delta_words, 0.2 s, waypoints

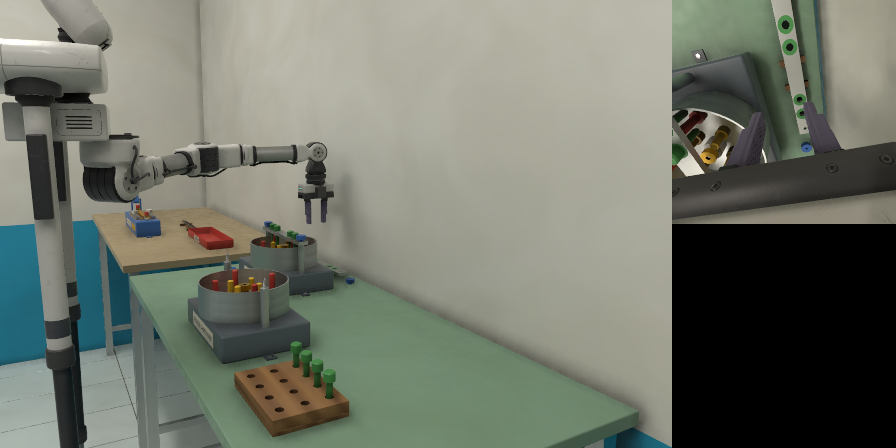R -64 295 1775, 1 100 0, 87 -1 49, 44. Base. Camera 1290, 0 17 99, 100 -1 0

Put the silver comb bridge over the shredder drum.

R right 15 down 43 away 11 tipaway 0 B500500500
